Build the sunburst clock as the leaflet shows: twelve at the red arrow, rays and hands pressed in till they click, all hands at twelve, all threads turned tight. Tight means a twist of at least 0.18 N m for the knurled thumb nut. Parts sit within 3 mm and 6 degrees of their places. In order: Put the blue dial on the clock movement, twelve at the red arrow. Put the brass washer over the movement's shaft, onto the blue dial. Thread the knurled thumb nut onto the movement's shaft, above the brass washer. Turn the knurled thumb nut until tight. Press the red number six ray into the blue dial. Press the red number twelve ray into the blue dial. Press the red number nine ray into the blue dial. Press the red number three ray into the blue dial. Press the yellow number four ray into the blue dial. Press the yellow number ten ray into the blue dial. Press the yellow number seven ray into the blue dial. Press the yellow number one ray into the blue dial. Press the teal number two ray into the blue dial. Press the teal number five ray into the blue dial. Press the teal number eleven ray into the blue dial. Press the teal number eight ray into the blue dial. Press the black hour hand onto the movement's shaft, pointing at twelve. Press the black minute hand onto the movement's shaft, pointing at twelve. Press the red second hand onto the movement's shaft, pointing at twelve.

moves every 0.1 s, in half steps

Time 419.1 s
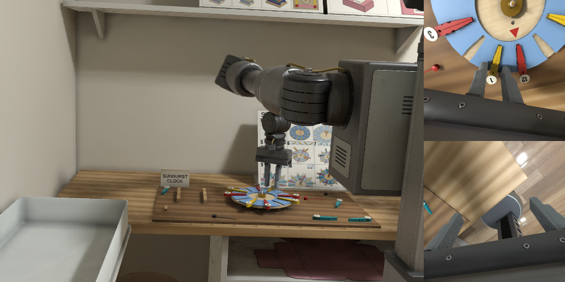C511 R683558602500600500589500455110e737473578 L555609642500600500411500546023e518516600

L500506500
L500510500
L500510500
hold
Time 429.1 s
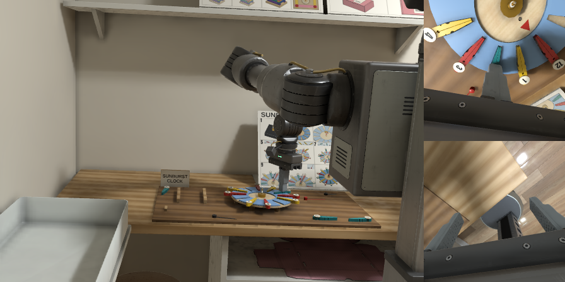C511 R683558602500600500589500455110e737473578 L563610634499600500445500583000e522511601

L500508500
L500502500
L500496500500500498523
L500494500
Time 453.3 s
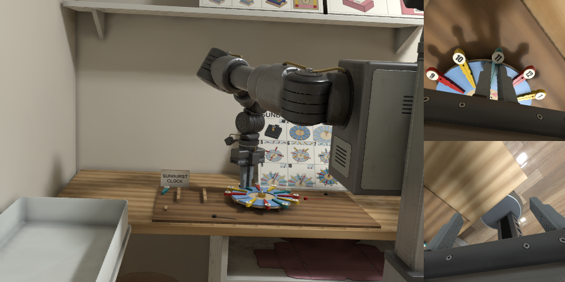C511 R682558603500600500589500455110e737473578 L533610641499600500583501555011e505512594

L500504500
hold
hold
hold
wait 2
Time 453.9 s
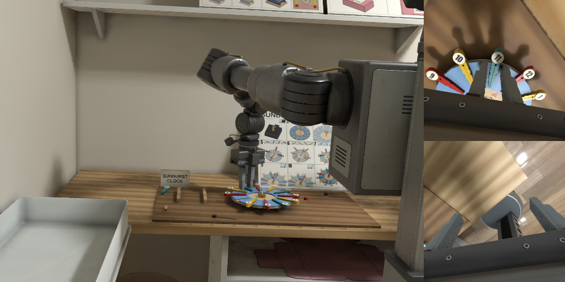C511 R682558603500600500589500455110e737473578 L533611641499600500583501555022e506513594

L494482499500498500500
L484466499500490500500
L453468502500454500500
L420484503500414500500
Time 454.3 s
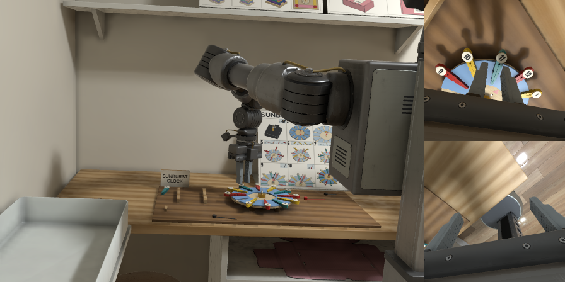C511 R683559603500600500589500455110e737473578 L529606641499600500576501566022e503510592

L396496502500390500500e451512469
L388500503500386500500e454514470
L386500503500384500500e460520473
L390500501500386500500e466520476
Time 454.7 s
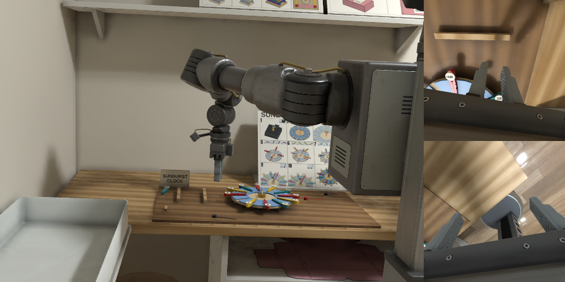C511 R682558603500600500589500455110e737473578 L507605641500600499506501600022e494514586

L390498501502386500500
L388500501500386502500
L388500503500386502500
L390502503500386500500e510520512
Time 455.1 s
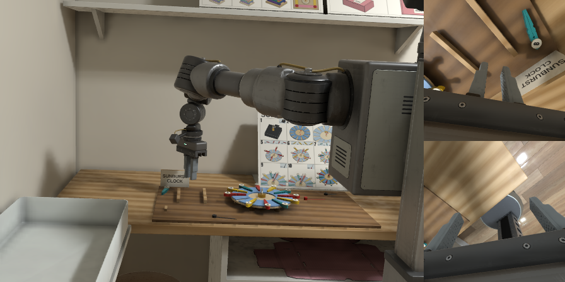C511 R682558602500600500589500455110e737473578 L484605642500600500431500573022e490518584

L396508502500392500500e528524525
L410518503500406502500e548536537
L447530503500444502500e545544532
L479536504502480502500e526540517
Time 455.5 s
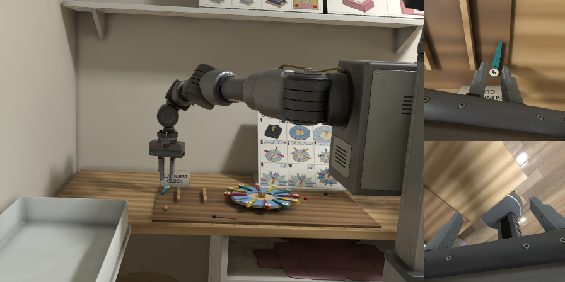C511 R682558603500600500589500455110e737473578 L467609642501600499402501517022e498525590

L496530501e509528506
Le500510500
hold
hold
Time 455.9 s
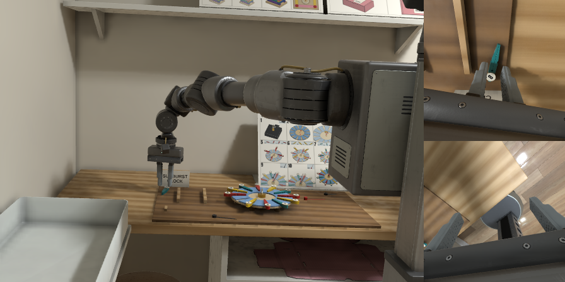C511 R682558603500600500589500455110e737473578 L466612642500600500401500516022e499529590

hold
L502516502
L502528502
L502524500
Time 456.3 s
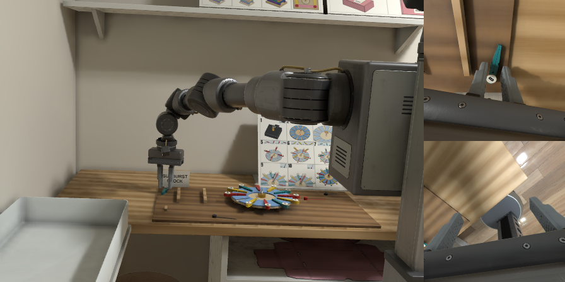C511 R682558603500600500589500455110e737473578 L466615642500600500401500516022e500531591

L500508500
hold
hold
L500500500500500500485
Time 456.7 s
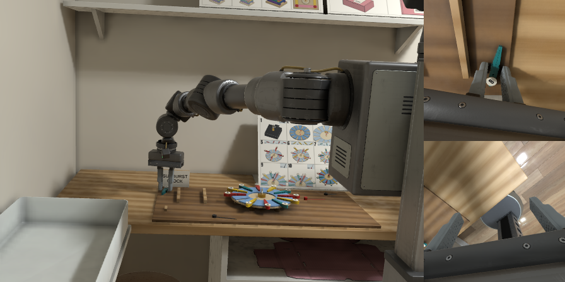C511 R682558603500600500589500455110e737473578 L466616642500600500401500516022e500532591

L500500500
hold
hold
hold
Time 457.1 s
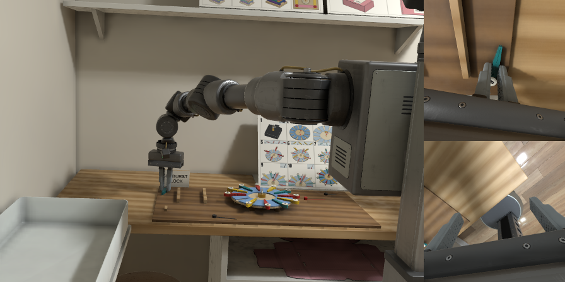C511 R682558603500600500589500455110e737473578 L466616642500600500401500516012e500532591

hold
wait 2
L502480498
L505462497500506500500
L518450489500530500500
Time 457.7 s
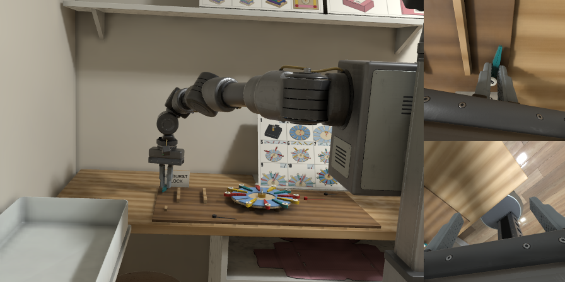C511 R682559603500600500589500455110e737473578 L467613642500600500402500518011e498528590

L534452481500560500500
L547464476500588500500e436440448
L554484471498606500500e453450457
L560498468498612500500
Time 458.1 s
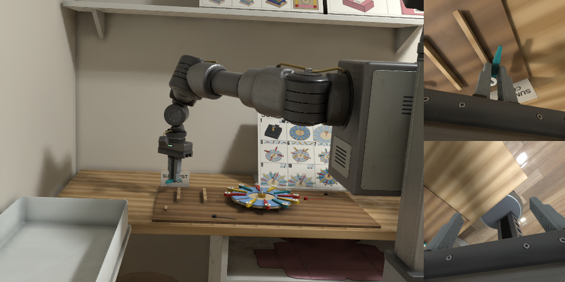C511 R682558602500600500589500455110e737473578 L475606638499600500426499567011e486517580

L560500468498614498500
L560500468498614498500
L560500468500614498500
L561500466500614500500
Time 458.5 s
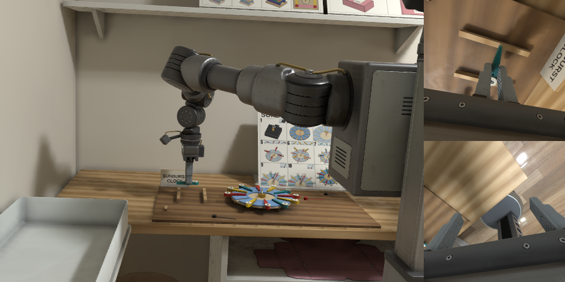C511 R682558603500600500589500455110e737473578 L488606631500600500499500600011e482512575

L560498468500612500500
L560500468498612500500
L560500470498614500500e498492498
L560500468500614500500e495502495
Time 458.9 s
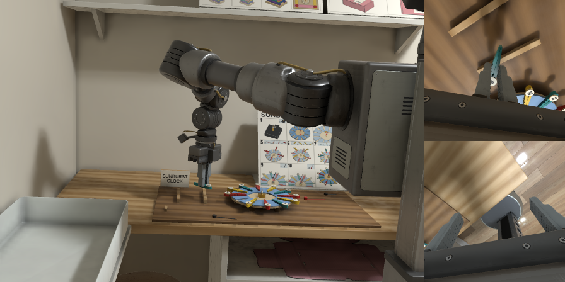C511 R682558603500600500589500455110e737473578 L500606625499600500571501570011e481509574

L560500468500612500500
L558500467498612500500
L560498470498614500500
L560500468498614500500e508500510
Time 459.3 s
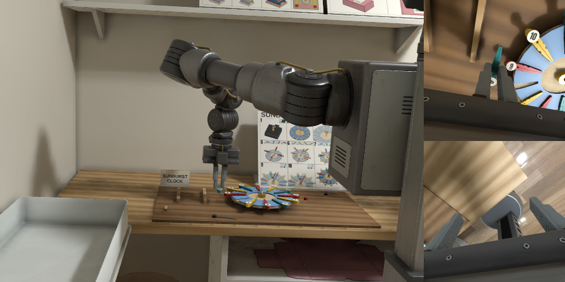C511 R682558603500600500589500455110e737473578 L512606618499600500600501497011e482508574

L560500468498614500500e510502512
L554502471498610498500
L547502476500604498500
L536508480500572500500
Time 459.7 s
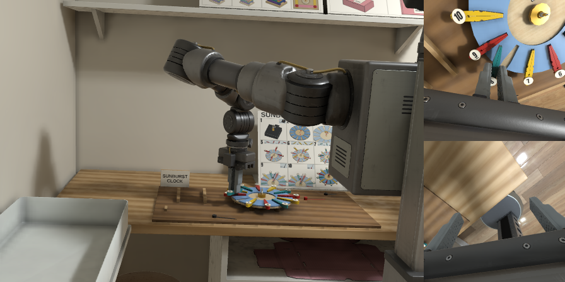C511 R682558603500600500589500455110e737473578 L523606612499600500569501427011e484508577

L527510486500540500500
L514510492498516500500
hold
hold
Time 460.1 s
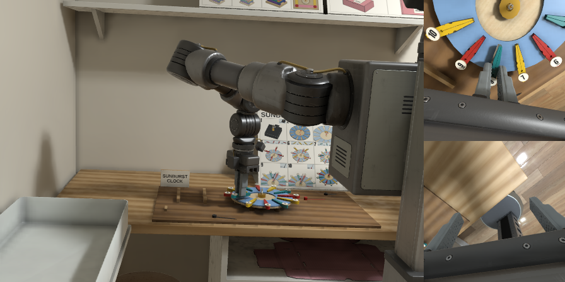C511 R682559603500600500589500455110e737473578 L527608610499600500554500416011e485508578

hold
hold
L500506500
L498512498500498498500
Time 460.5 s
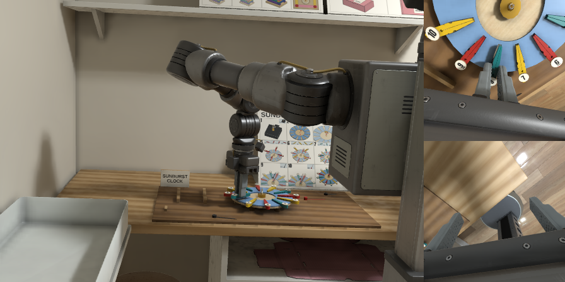C511 R683558603500600500589500455110e737473578 L527609610499600500554500416011e485508578

L496514497
L498512500
L500508500
L500504498500500500511
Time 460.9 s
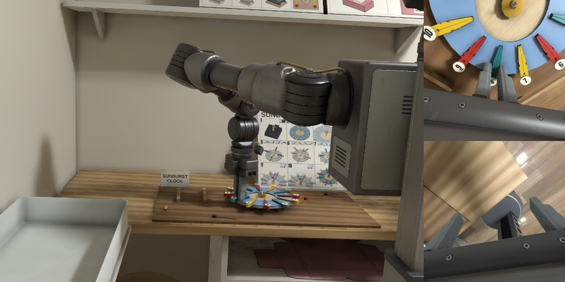C511 R682558603500600500589500455110e737473578 L526611610500600500555500417011e485510578

hold
hold
L500500500
L500498500
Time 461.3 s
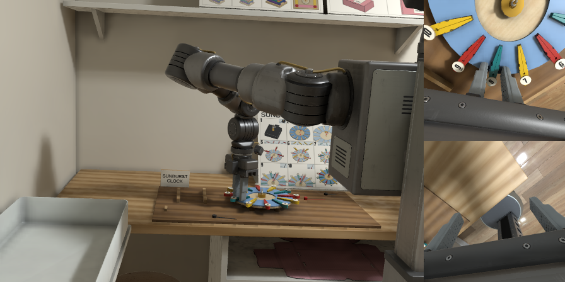C511 R682558603500600500589500455110e737473578 L526611610500600500555500417022e485510578

L502492500
L504486503500502500477
hold
L502496500
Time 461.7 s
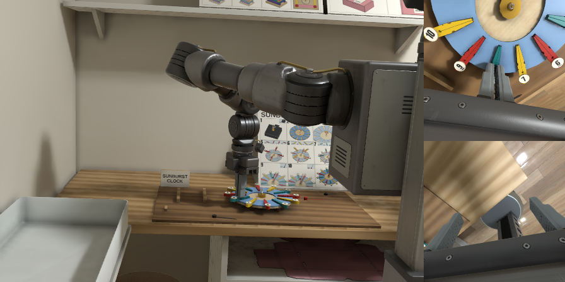C511 R683558603500600500589500455110e737473578 L527609610500600500554500416000e485509578

hold
L500500500
L500506500
L500514500
L500520500
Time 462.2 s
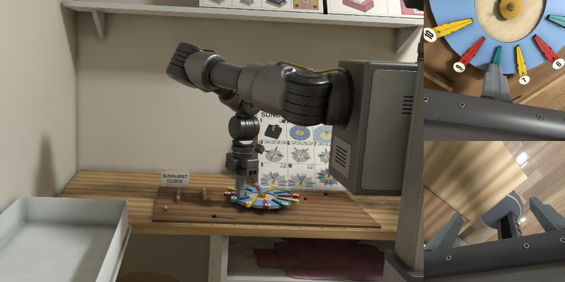C511 R683558603500600500589500455110e737473578 L527610610500600500554500416000e485510578

L500524500
hold
hold
L500516500
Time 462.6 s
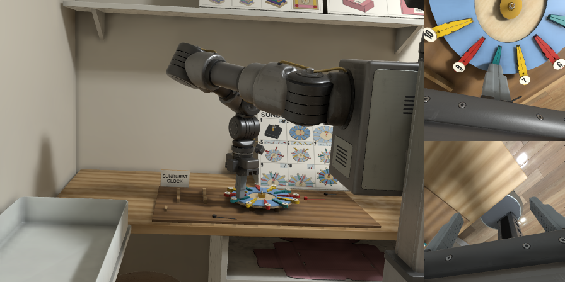C511 R683558602500600500589500455110e737473579 L527610610500600500554500416000e485510578

L500508500
L500500500e502492500
L500494500500500500523
hold
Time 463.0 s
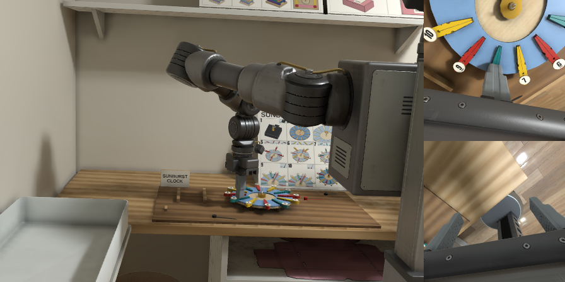C511 R682559603500600500589500455110e737473578 L527610610500600500554500416000e485509578

hold
hold
hold
L500506500
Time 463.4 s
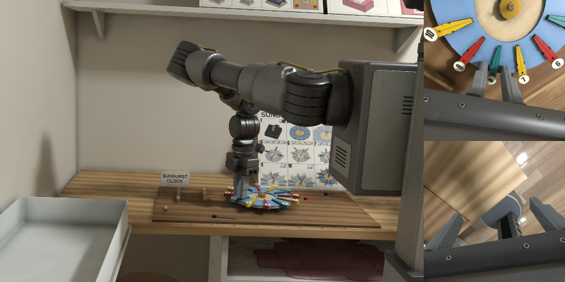C511 R683558603500600500589500455110e737473578 L527609610500600500554500416023e485509578

L500510500
L500508500
hold
hold
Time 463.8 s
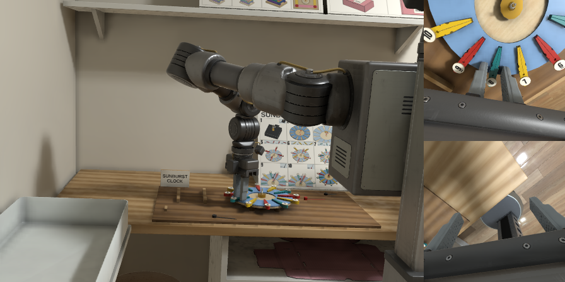C511 R682558603500600500589500455110e737473578 L527611610500600500554500416023e485510579

L500500498500500500484
hold
hold
L500500500
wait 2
L500496500
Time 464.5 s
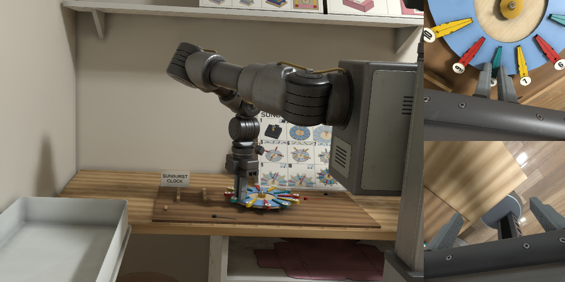C511 R682558603500600500589500455110e737473578 L527611610500600500554500416011e485510579

L500494500
hold
hold
hold
L500500500500500500511
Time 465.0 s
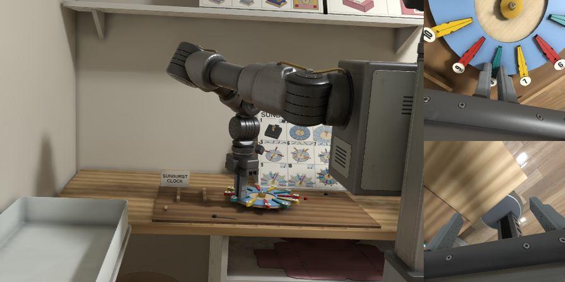C511 R682558603500600500589500455110e737473578 L527610610500600500554500416011e485509579

L500502500
hold
L500502500
hold
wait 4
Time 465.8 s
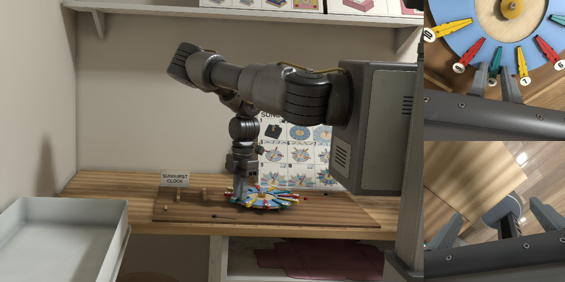C511 R682558603500600500589500455110e737473578 L527611610500600500554500416022e486510579

L504480501
L513462506500498500500
L544454526500488500500
L578464544500476500500
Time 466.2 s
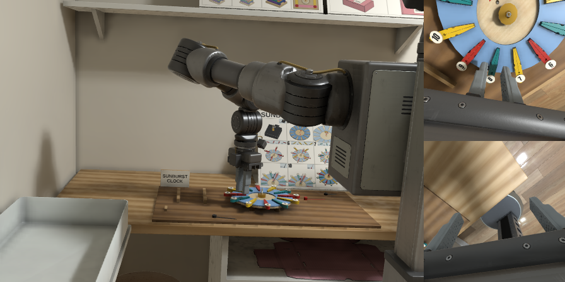C511 R682558602500600500589500455110e737473578 L530605612500600500557500418022e488506580

L603478560500470500500
L611492564500468500500e602496570
L614500566500468500500
L613500564500468500500
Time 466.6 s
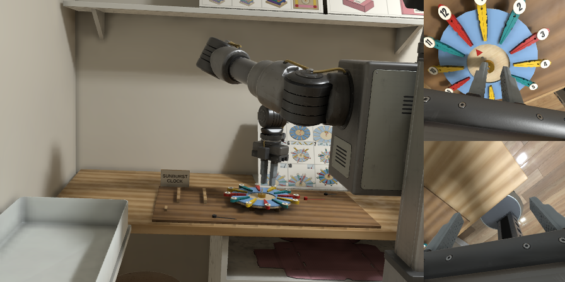C511 R683559603500600500589500455110e737473578 L552602625500600500574500432022e507505594

L613500564500468500500
L613498564502468500500
L614500566502468500500
L616500567502468500500
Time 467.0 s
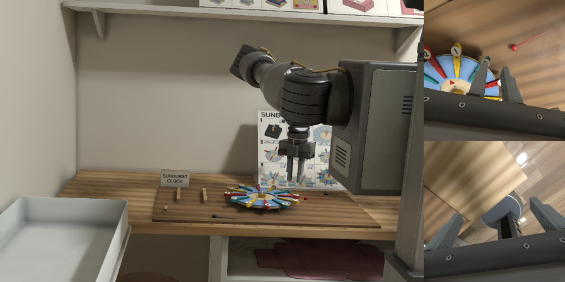C511 R682558603500600500589500455110e737473578 L576602639500600499587500451022e532509604

L612500566502470500500
L611502564502470500500
L596518555502472500500
L577538546502478500500
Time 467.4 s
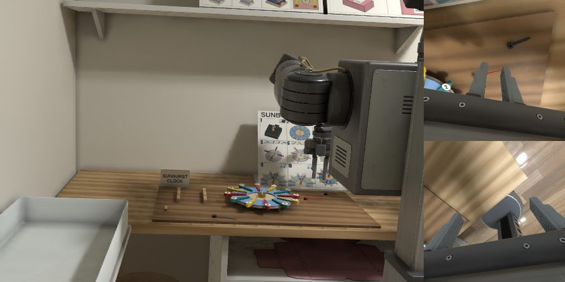C511 R683558603500600500589500455110e737473578 L598603651500600499596500471022e562515606

L546548528502488500500
L516546513
L497530506
L496512501502500498500
